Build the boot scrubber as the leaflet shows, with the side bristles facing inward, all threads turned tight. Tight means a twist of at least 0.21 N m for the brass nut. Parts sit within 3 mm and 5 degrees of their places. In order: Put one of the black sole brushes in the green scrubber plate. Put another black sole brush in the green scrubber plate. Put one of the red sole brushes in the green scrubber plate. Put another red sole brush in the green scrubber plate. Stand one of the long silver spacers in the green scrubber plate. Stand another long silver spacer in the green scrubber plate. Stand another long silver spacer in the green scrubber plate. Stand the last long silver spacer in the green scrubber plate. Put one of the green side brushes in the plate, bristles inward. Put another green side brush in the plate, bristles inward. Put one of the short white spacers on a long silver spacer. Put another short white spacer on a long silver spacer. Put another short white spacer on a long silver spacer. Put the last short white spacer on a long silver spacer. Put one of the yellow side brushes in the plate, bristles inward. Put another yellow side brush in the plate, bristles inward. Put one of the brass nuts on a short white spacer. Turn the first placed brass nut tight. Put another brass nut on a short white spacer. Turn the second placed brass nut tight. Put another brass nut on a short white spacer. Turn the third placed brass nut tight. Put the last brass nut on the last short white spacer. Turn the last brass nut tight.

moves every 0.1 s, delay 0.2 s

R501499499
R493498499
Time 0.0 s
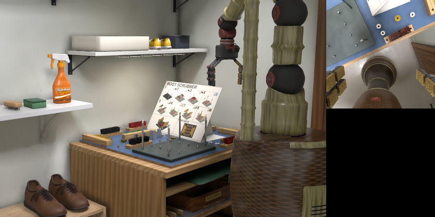C509 R571552743500600500592501538132e598430657

R480498499500500500460
R463498499500500500460
R450499498500500500460
R441499497500500501460
R437499497500500501460
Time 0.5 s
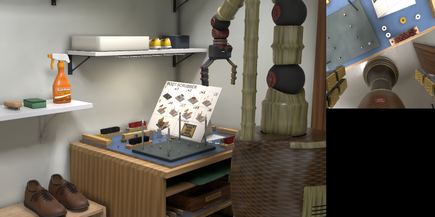C509 R554552743500600500592500538120e594431660

R436499497500500501460
R436498498500500501460
R439498497500500501462
R442498498
R449499498
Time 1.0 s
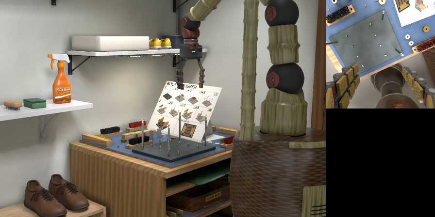C509 R525552742501600499592500538079e580435667

R457499498
R469499499
R479498499
R490497499
R496498499
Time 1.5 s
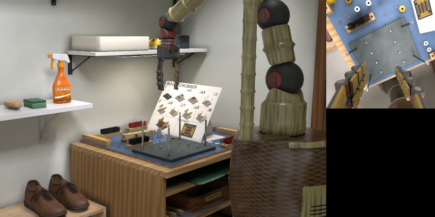C509 R504553741501600499592500538060e570440671

R501498499
hold
hold
hold
hold
R502498499
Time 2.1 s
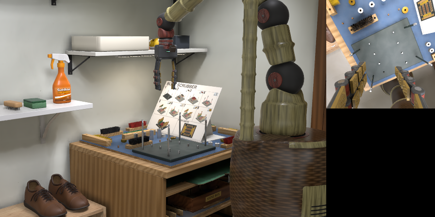C509 R503552741500600499592500538060e569440671

R503497499
hold
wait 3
B503499500
B507496500
B514492500
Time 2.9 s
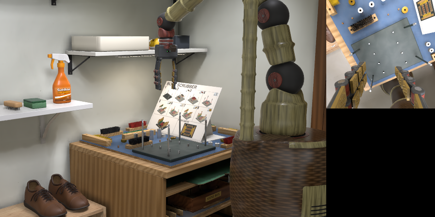C509 R504552741500600499592500538060e570440671

B520489500
B525486500
B530484500
B534482500
B537480500
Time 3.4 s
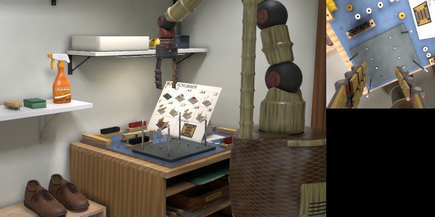C509 R505552752500600499592500538060e571440683

B539479500
B541478500
B541478500
B540478500
B538479500
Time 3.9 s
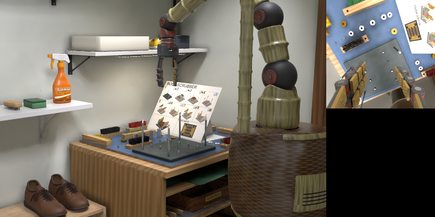C509 R507552773500600499592500538060e573440705

R502497498 B535481500
B532483500
B527486500
B522488500
B516491500
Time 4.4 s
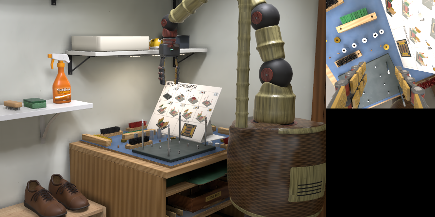C509 R509552793500600499592501538060e575439724

B511494500
hold
hold
hold
hold
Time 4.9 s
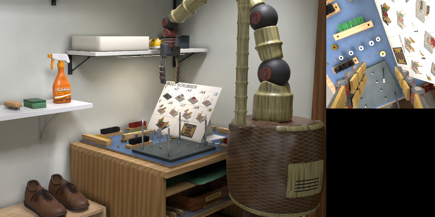C509 R509552800500600499592500538060e575439729

hold
R502499501
R502500500
R501505498e497510503
R501513498e497518503
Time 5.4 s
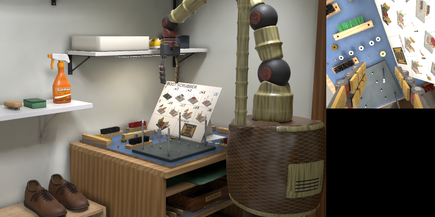C509 R509552800500600499592500538060e575440730

R502521498e496525504
R502526500e495527505
R502526500e495527505
R502523500e496526504
R501518499e497524503
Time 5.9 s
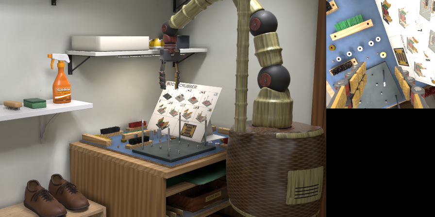C509 R509562800500600499592500538060e575450730

R502518499e497524503
R502520499e496525504
R502521499e496525504
R501520499e496525504
R501519499e497524503
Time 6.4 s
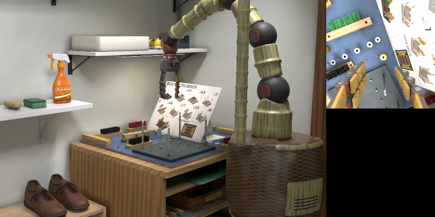C509 R509574800500600499592500538060e575461730

R501517499e497524503
R502512499e498522502
R502505500
hold
hold
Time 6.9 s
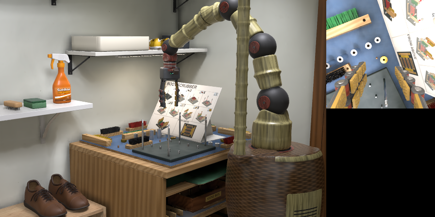C509 R509582800500600499592500538060e575470730

hold
R501500499
hold
R496501500501498500500
R486505503503495500500
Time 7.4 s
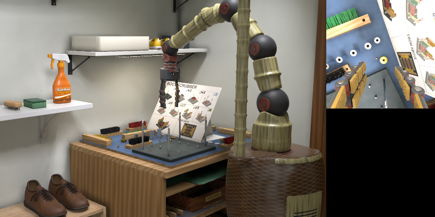C509 R509582800500600499592500538060e575470730

R474510506506489501500
R465515508511481501500
R461518508514475500492
R459519508517471498500
R459519509517470497500
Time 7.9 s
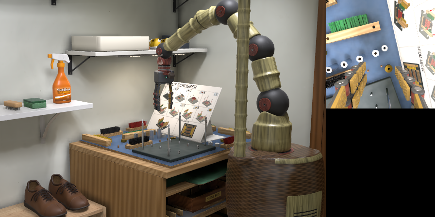C509 R498588803499600510583496555060e567474731

R458519509517470495500
R458518510516470493500
R456518511514470490500
R456517511512471487500
R455517512510471485500
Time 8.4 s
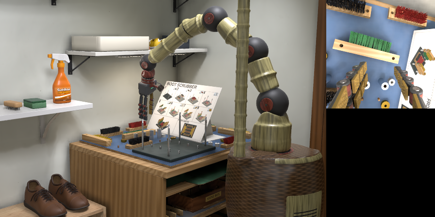C509 R474599808497593537540467586052e552484731

R455515512507472484500
R455514513504472483500
R457513513500472483500
R460513514496473483500
R464510513491474485500
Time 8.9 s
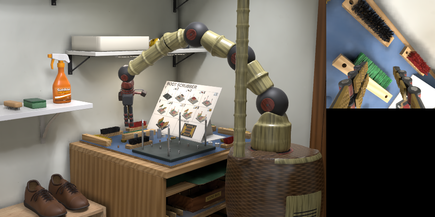C509 R453607814503589545490456589052e533503736

R471506510487476490500
R478502508484477494500e482564526
R486497505483479499500
R491495501483480504500
R495492500485483507500
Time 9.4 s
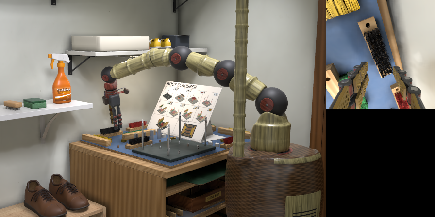C509 R437611820505596527446480581052e522530747

R499494499489488507500
R502498498493493505500
hold
hold
hold
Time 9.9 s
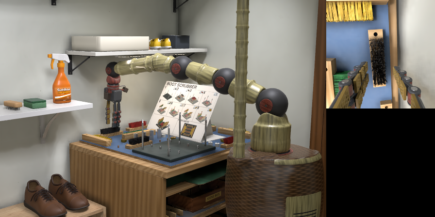C509 R434610820493599507430490570052e525533753

R501504493500500500500
R499512488500499500500
R498520489
R499522496
R501518500
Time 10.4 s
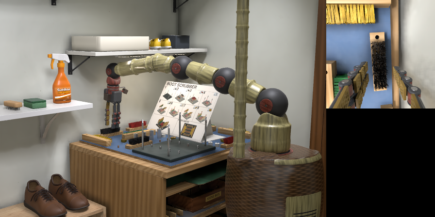C509 R433614817493600507429490570052e524534752

R502513500500500500472
R503505499
R503501498
R503499498
hold
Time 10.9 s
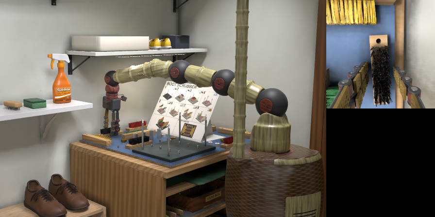C509 R432622818493600507429490570049e523538752

hold
hold
hold
hold
R503486497501500501500
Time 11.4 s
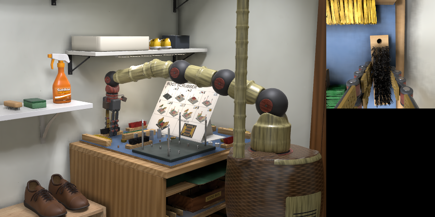C509 R432622818493600507429490570034e523538752

R505475495503500502500
R509474489506500503500
R514485482508499503500
R516493479508499504500
R516494480508500504500
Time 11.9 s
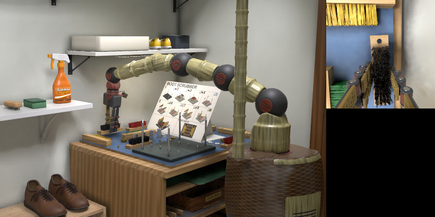C509 R434615815490599512429484569034e527521747

R521490477507500504500
R531483468506499503500e521454475
R541475461504499502500e528450473
R548475457500500500500e530455476
R550482456496500498500e529465480
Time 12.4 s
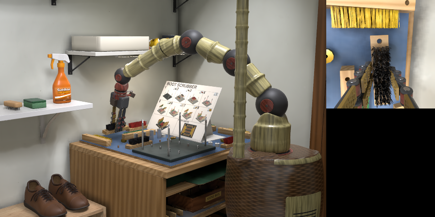C509 R445611803483595525430470565034e540495733

R550486457493500497500e528470483
R550490457492500496500e527474483
R552494456491500496500e526477485
R551499456492500496500
R549505458492500495500
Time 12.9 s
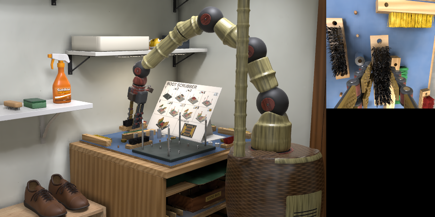C509 R471603778485597518429477567034e557477722

R544510462493500495500
R537511468494501495500
R530508475
R521503482498500498500
R514500488
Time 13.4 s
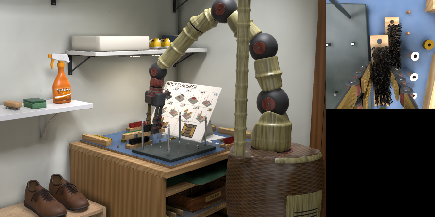C509 R490607762491599509429487569034e567470716

R507498494499500499500
hold
hold
hold
hold
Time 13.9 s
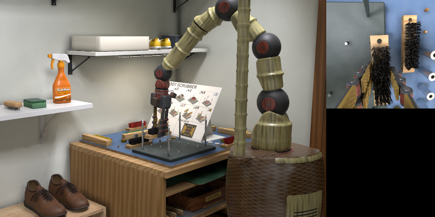C509 R495608758493599507429490569034e569469714

R508502496
R513506492500500499500
R513509492
R507508495
R504506498
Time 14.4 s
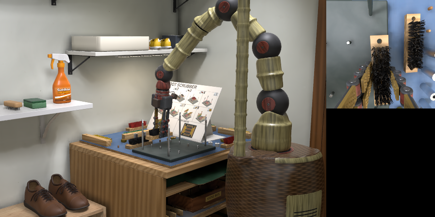C509 R498610756493600507428490569034e569469714

R502502499
hold
hold
hold
R501500500
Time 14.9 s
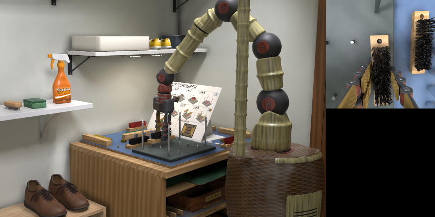C509 R499613755494600507428490569034e569470714

R501502500
R501503499
R501503499
R502503499
R501498499
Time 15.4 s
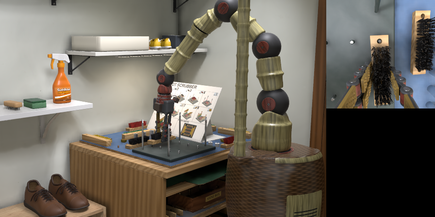C509 R499614755494600507428491569034e568471714

R501497499
hold
hold
hold
hold
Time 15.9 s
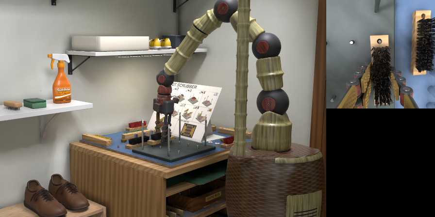C509 R499614755494600507428490569034e568471714

R503492498
R506487496
R510486492
R514491488500500499500
R513495488
R510497491
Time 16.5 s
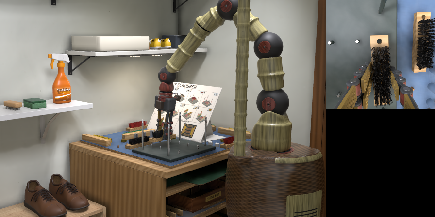C509 R502610752494600507429490569034e572468712

R506497495
hold
hold
hold
hold
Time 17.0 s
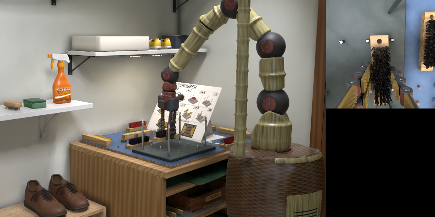C509 R504610750495600507428491569034e574467710

R496499505
R491500510
R488502512
R489503511
R494504507500501500500
R497503504
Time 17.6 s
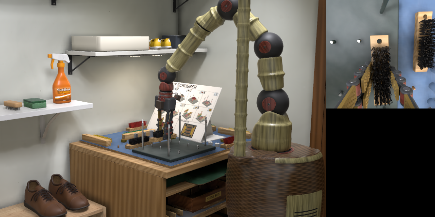C509 R500612754495600507428492569034e570469713

R500502501
hold
hold
hold
R501499500
R501501500
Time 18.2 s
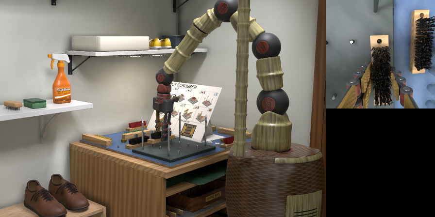C509 R499613755495600507429492570034e568470714

R502503499
R502503499
R502503499
R501503500
R501503500
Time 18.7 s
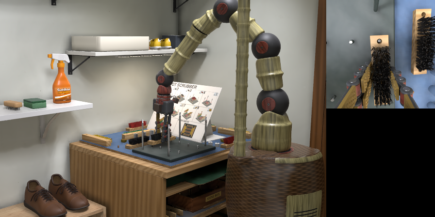C509 R499615755495600507429492570034e567471715

R501503500
R501503499
R501503499
R501502499
hold
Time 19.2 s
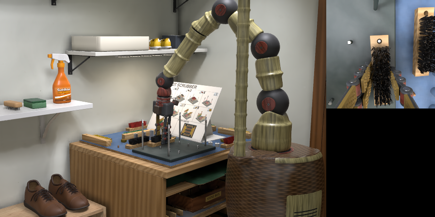C509 R499618756495600507429492570034e565472716

hold
R502499499500500500510
hold
hold
hold
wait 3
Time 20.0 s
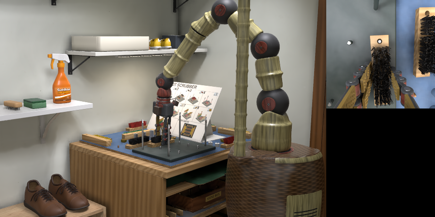C509 R499618755495600507429492570041e565472716

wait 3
R501486500
R499472501500500500503
R488462504499500500500
R475463506498499499500
R459476510496499497500
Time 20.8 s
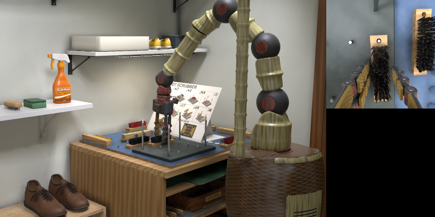C509 R497609756495600507429492570044e569470714

R451490513496499497500
R454503513497500497500
R464506510498500498500
R478507505
R488506502499499501500
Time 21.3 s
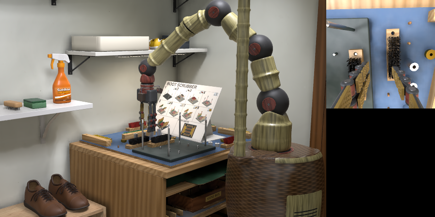C509 R477605761500600501428499569047e554478720

R496503501
hold
hold
R501499499
hold
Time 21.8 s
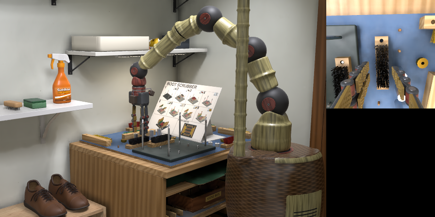C509 R472607763500600500427500569047e551480722

hold
R501506502500501500500
R501514504501502500500
R501522503
R501524501
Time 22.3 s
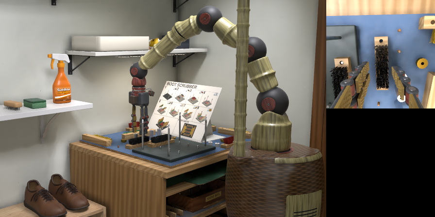C509 R472609763500600500428500569047e550482723

R502522499
R502518499
R502512499
R501507500500500500477
R501502500
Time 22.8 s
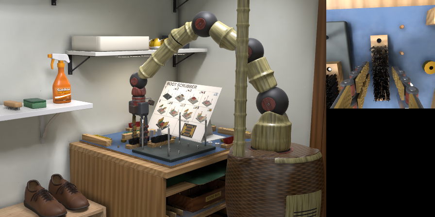C509 R472621764500600500429500570047e546487725

R501501500
hold
hold
hold
hold
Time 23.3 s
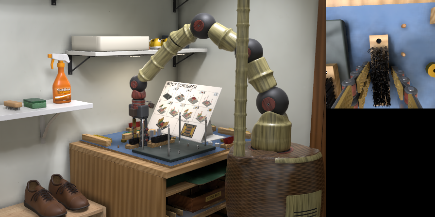C509 R472623764500600500429500570037e545487725

hold
hold
R502486499
R504474498
R513461493
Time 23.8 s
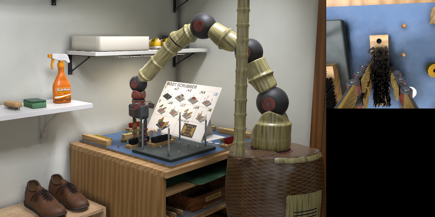C509 R472623764500600500429500570033e545487725

R527459486
R540461481
R547468478
R550480474
R551492470
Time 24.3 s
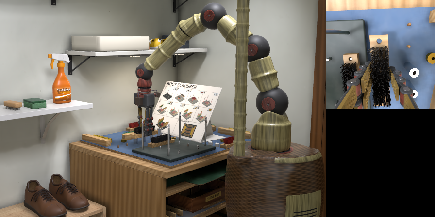C509 R483605758499600501429499570033e562472717

R551503466
R549509465
R546514467
R541515471
R534514476
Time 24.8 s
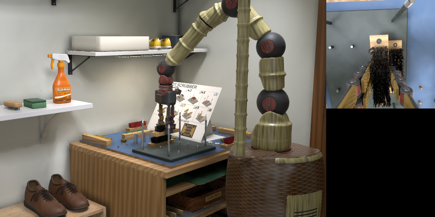C509 R508605743500600501429499570033e579464707

R528510480
R521505486
R515500490
R508498495
hold
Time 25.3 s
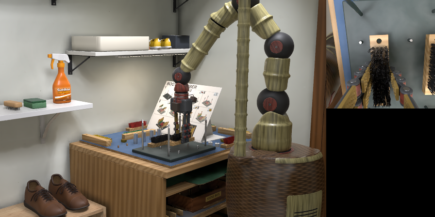C509 R522611732500600501429500570033e585463702

hold
hold
hold
R508500493
R514501488
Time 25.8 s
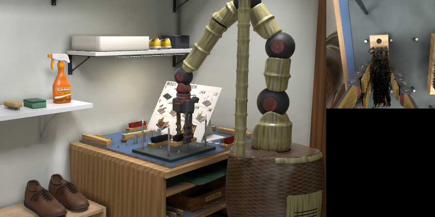C509 R523611732500600500429500570033e585463702

R517504486
R513505489
R508507493
R503507497
R502507499
